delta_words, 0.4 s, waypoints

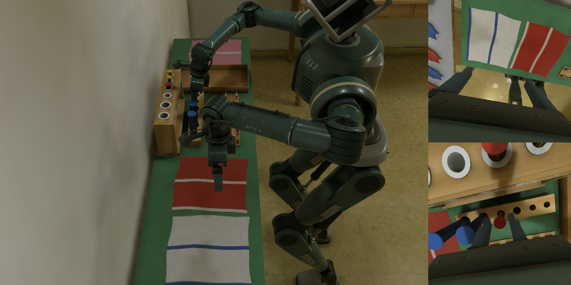R -124 1074 1358, -21 98 0, 2 0 100, 36. L -23 893 817, 0 100 0, 3 0 100, 110. Base. Camera 1195, -3 69 72, 100 4 0

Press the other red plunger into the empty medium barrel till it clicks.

R right 1 down 3 L right 0 B500500500
